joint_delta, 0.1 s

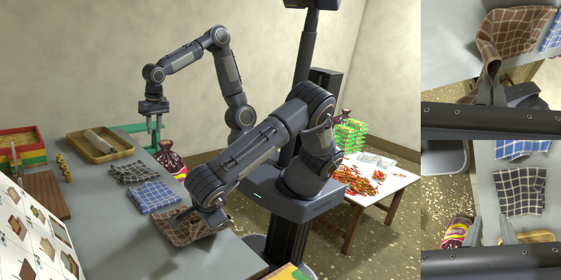R joints 15 11 7 102 -23 66 -89, 409 -320 952, 0 0 -100, 100 1 0, 28. L joints 0 47 -6 71 8 88 -8, 489 171 884, -42 -41 -81, 1 -90 44, 2. Torso joints 444. Base. Camera 904 676 1390, -57 -72 -39, -80 59 7

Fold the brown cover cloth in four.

R499501500499499501502500 L435494478502461497574498 B500500500
